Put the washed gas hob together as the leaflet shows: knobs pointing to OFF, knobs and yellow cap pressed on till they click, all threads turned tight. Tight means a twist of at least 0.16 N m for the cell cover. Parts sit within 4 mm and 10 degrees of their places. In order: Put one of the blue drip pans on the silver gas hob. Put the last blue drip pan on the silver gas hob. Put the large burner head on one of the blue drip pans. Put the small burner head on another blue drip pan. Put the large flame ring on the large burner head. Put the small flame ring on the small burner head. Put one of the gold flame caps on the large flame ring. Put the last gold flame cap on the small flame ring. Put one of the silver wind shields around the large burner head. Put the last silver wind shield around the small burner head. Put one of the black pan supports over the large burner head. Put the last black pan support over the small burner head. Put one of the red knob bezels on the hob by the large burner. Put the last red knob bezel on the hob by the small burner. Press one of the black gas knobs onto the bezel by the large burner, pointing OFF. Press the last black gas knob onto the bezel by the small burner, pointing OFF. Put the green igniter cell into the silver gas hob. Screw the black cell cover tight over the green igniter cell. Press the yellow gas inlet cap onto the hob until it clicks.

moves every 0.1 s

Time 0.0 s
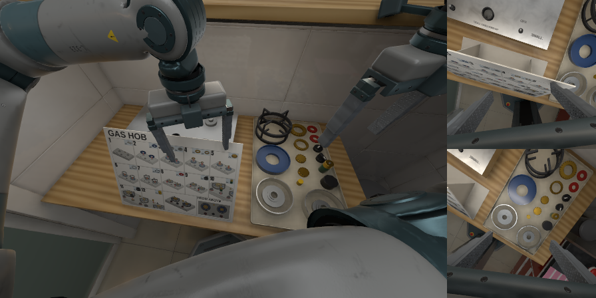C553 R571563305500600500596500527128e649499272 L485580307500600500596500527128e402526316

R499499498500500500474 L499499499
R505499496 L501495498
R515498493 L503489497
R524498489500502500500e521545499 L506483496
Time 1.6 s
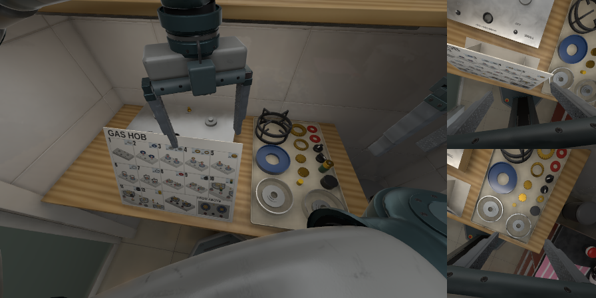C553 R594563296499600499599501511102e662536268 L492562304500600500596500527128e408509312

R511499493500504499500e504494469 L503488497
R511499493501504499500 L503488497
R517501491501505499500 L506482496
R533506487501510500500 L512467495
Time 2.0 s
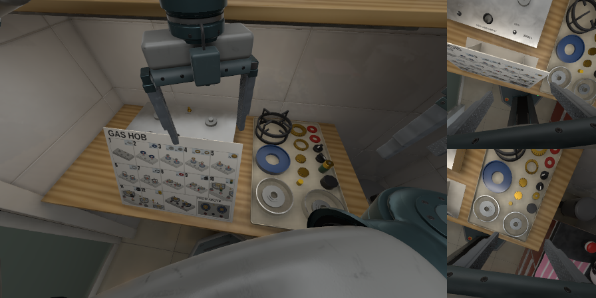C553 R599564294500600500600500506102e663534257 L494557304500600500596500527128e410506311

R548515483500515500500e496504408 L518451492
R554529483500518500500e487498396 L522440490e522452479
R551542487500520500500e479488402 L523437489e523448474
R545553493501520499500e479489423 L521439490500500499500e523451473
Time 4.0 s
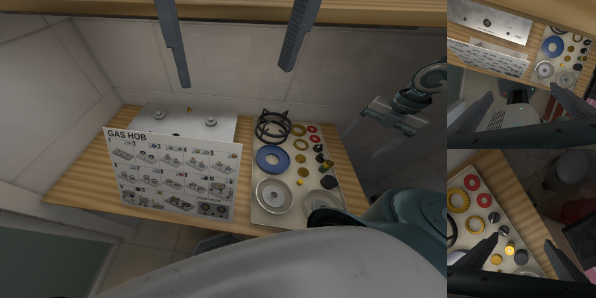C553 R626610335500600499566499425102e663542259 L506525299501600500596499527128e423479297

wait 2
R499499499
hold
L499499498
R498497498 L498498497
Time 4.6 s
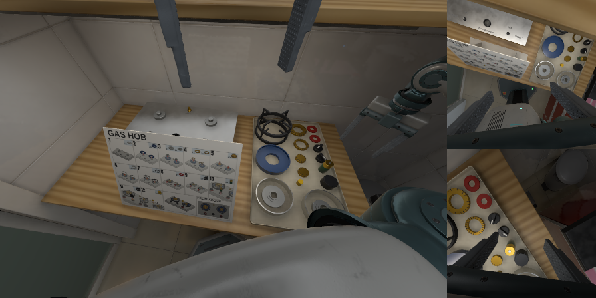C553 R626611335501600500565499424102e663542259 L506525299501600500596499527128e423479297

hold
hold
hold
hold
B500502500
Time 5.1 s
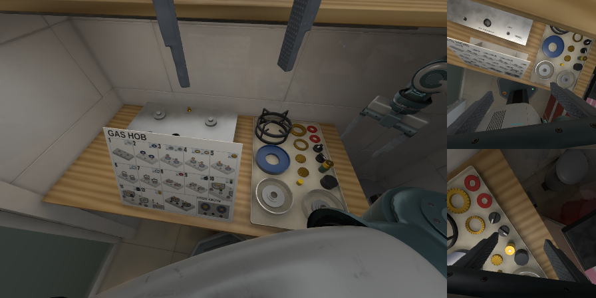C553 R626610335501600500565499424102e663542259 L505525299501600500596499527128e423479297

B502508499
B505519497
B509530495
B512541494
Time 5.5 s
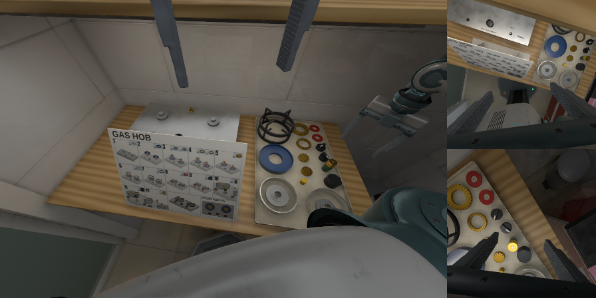C553 R625611335500600500565500424102e661542259 L505525299500600500596500527128e420479297

B514550494
L498500498 B516557493
B517561491
B518564490
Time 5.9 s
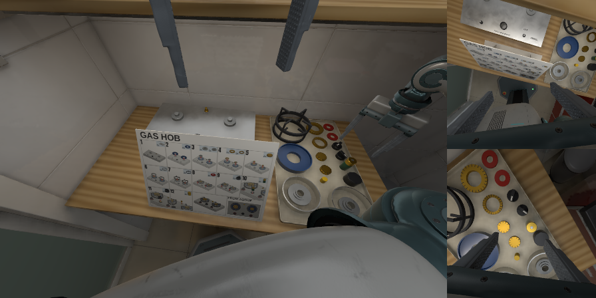C553 R625610335501600500565499424102e663542259 L505525299501600500596499527128e422479297

B518565491
B518564492
B517561492
B516555492
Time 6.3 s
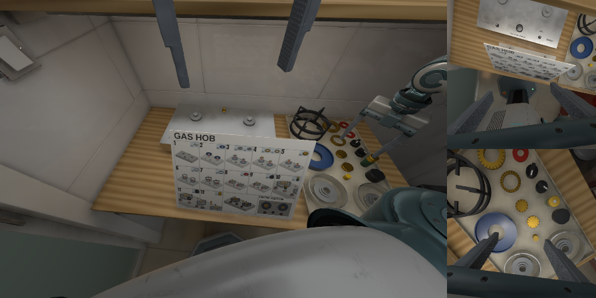C553 R626610335501600500565499424102e664542259 L505525299501600500596499527128e423479297

B514548493
B511539494
B508529496
B505518498
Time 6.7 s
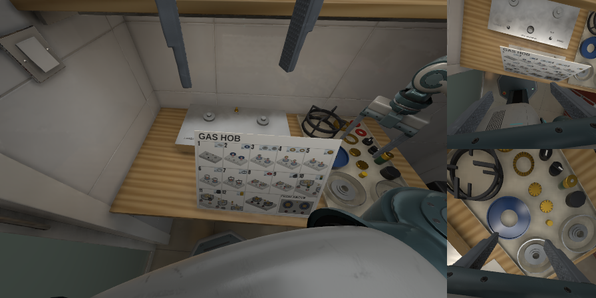C553 R626610335501600500565499424102e664542258 L506525299501600500596499527128e424479297

hold
R501500499
hold
hold
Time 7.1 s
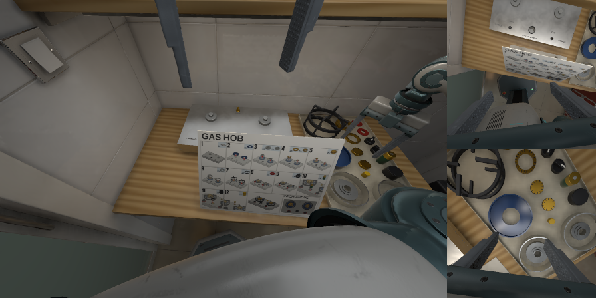C553 R626611335500600500565499424102e663542258 L506525299501600500596500527128e423479297

hold
hold
hold
hold
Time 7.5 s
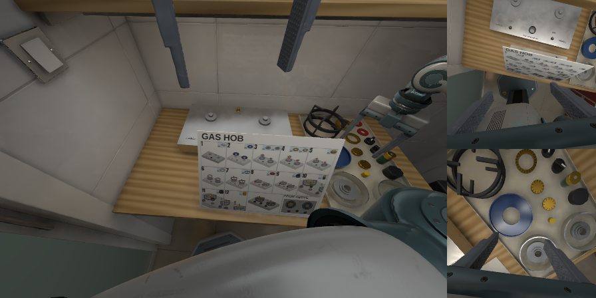C553 R626610335501600500565499424102e663542259 L505525299501600500596499527128e423479297

hold
hold
hold
hold
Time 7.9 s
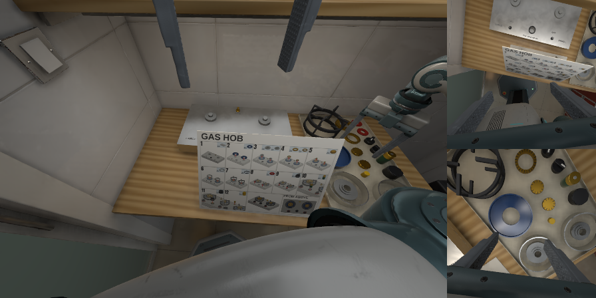C553 R626610335501600500565499424102e663542259 L505525299501600500596499527128e422479297

hold
Re501508500
Re501513501
Re501517502
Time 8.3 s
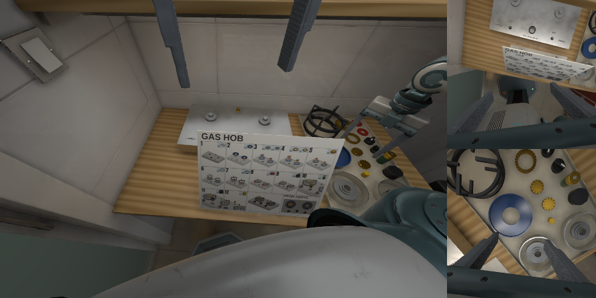C553 R626610334501600500565499424102e663544259 L505525299501600500596499527128e423479297

Re501516502
Re501516503
Re501514503
Re500515503 Le502500501
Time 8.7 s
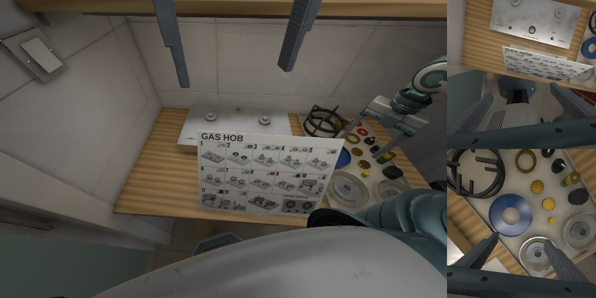C553 R626610335501600500565499424102e663549259 L505525299501600500596499527128e422479297

Re499516503
hold
hold
hold
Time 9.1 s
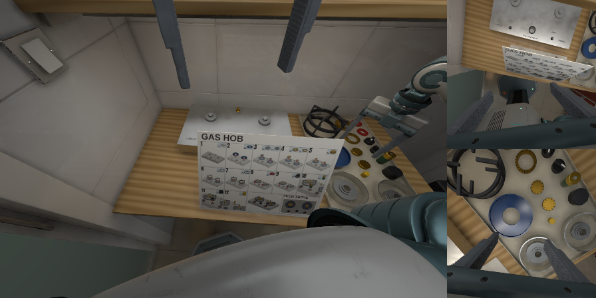C553 R626611335501600500565499424102e663553259 L505525299501600500596499527128e422479297

hold
hold
R499506503
R499515508
R499530517e498501516
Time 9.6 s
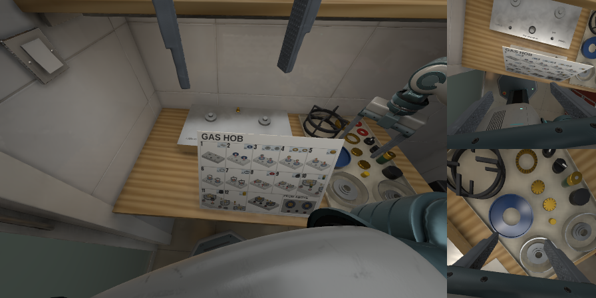C553 R626612336501600500565499424102e663553260 L505525299501600500596499527128e422479297

R500542524
R500548527
R500547526501500500500
R499538521
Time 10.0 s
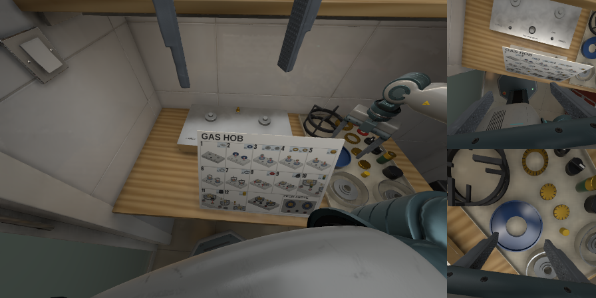C553 R626626344500600499565499424102e662552268 L505525299501600500596499527128e422479297

R499527515
R499515508
hold
R500501501
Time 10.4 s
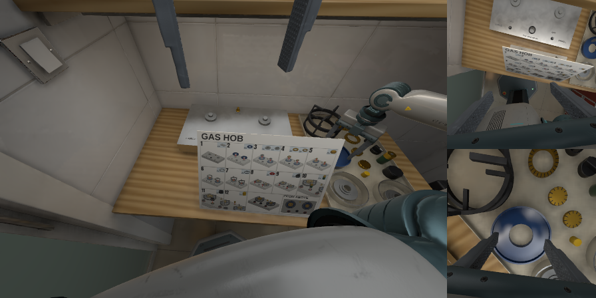C553 R626634348500600500565499424102e662552272 L505525299501600500596499527128e422479297

hold
hold
hold
R499507499
R498515499
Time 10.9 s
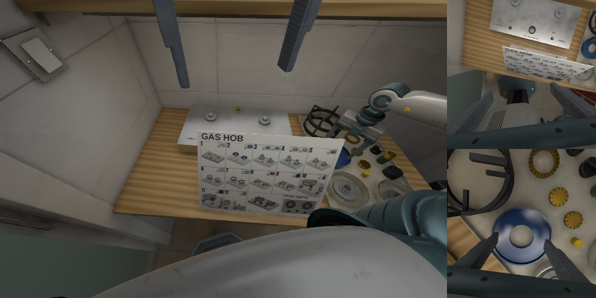C553 R626635348500600500565500424102e662552272 L505525299501600500596499527128e423479297

R499518499
R499515499
R499509499
R499504499500500500520
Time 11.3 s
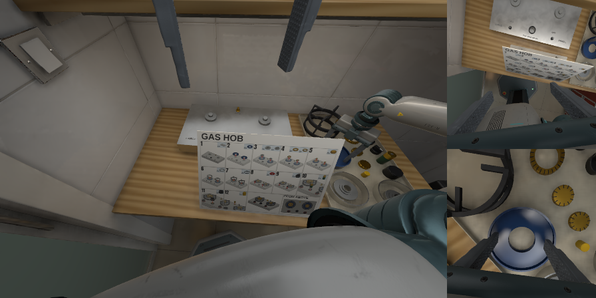C553 R625640348500600500565500424102e661552274 L505525299501600500596499527128e422479297

hold
hold
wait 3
R499494499
R499485499
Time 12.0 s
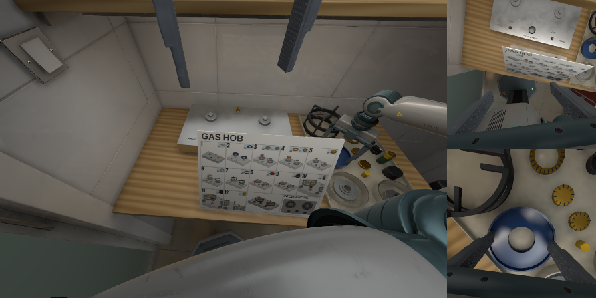C553 R625640348500600500565499424120e661552274 L505525299501600500596499527128e422479297

R497468500
R493452501
R486440502
R479435505
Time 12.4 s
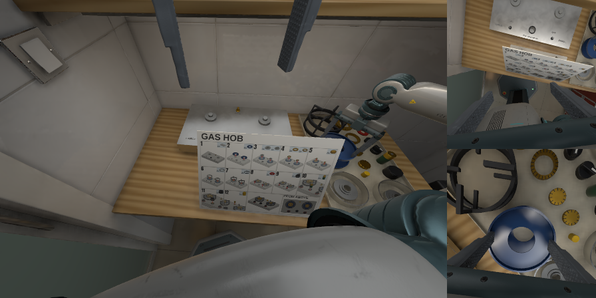C553 R623625349500600500565500424120e661551273 L505525299501600500596499527128e422479297

R466441510
R454453514500500500500
R442470518
R435485521
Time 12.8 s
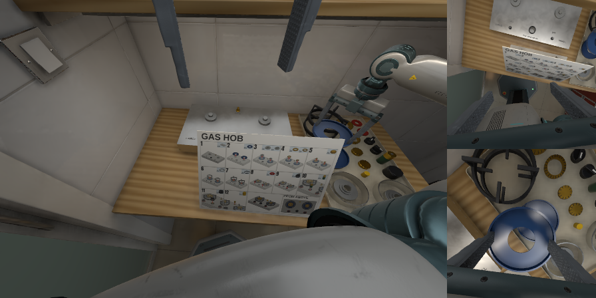C553 R609611354501600500565500424120e659550283 L505525299501600500596499527128e422479297

R430495522e476491560 Le501501501
R428499522
R428500522
R428500522
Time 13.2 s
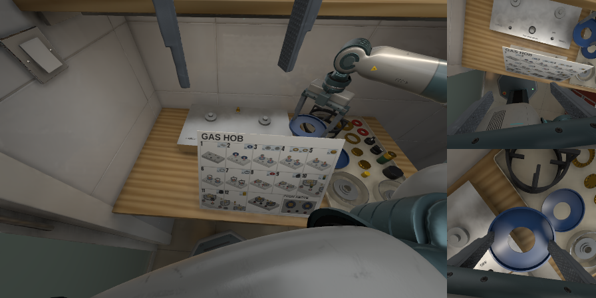C553 R586611361501600500565499424120e650547303 L505525299501600500596499527128e423479296

R428501522
R428501522
R428501522
R428501522e448494554
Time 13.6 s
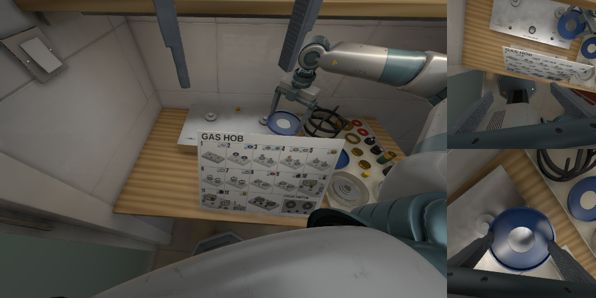C553 R563612369501600499565499424120e636545322 L506525299501600500596499527128e423478296

R428501522e445494551
R428501523e442495548
R428501522e441498544
R428501522e437497541
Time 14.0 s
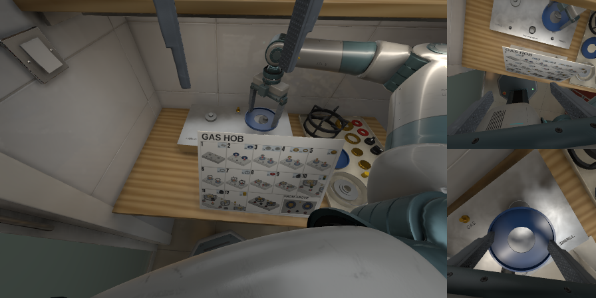C553 R540613377501600499565499424120e618543338 L506525298501600500596499527128e423479296

R428501522
R428501522
R428500522
R428500522
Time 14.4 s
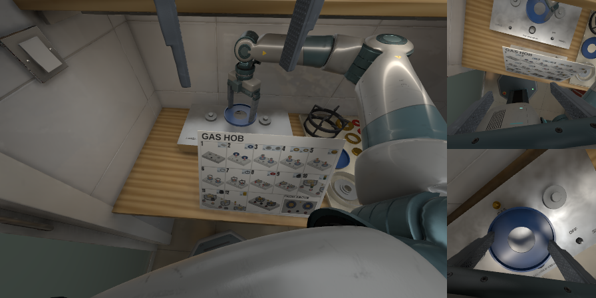C553 R517613384501600499565499424120e597542350 L506524298501600500596499527128e423478296

R428501522
R429503522
R432508521
R438513519
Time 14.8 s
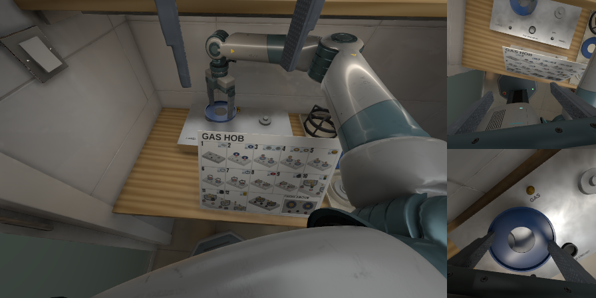C553 R495615392501600499565499424120e574543356 L506524298501600500596499527128e424478296

R454518514
R472520508
R488515504
hold
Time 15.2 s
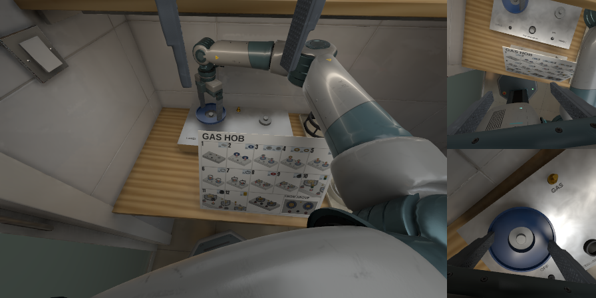C553 R485621395501600499565499424120e562547358 L506524298501600500596499527128e424478296

hold
hold
hold
R499501499
R499504499
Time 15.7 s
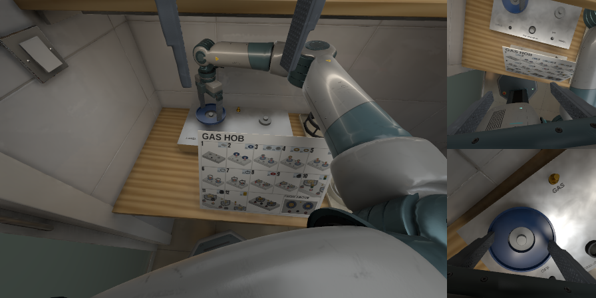C553 R485622395500600500565500424120e561548358 L506524298501600500596499527128e424478296

R500506498
R500507498
R500507498
R500507499
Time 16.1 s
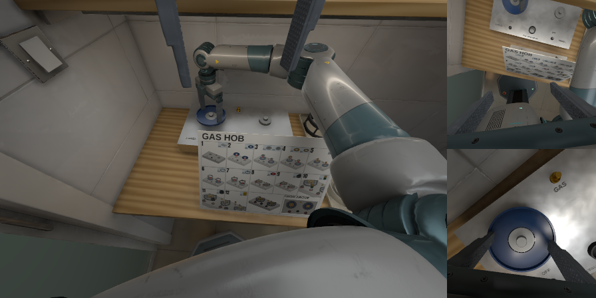C553 R485625395500600500565500424120e561549358 L506524298501600500596499527128e424478296

R499507499
R499507499
hold
hold
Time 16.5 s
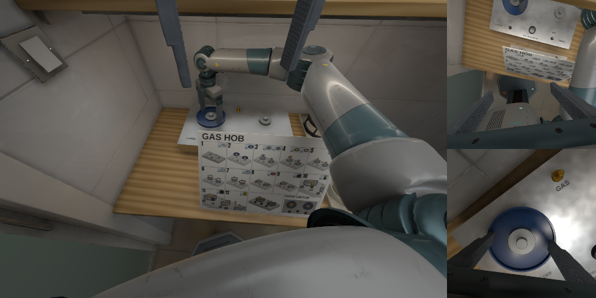C553 R485627395500600500565499424120e561551358 L506524298501600500596499527128e424478296

hold
hold
R500500499501500500490
hold
hold
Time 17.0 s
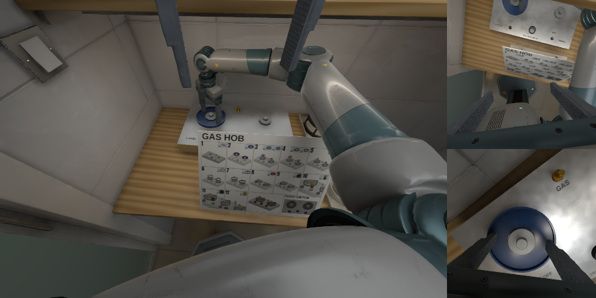C553 R485627395500600500565500424110e561551358 L506524298501600500596499527128e424478296

hold
hold
R500493499
R501487498
R507474496
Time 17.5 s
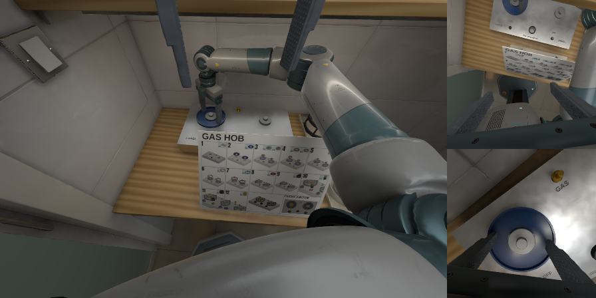C553 R485626395500600500565500424110e562550358 L506524298501600500596499527128e424478296

R517465493e516478499
R535468487
R552478481499500500492
R564491477
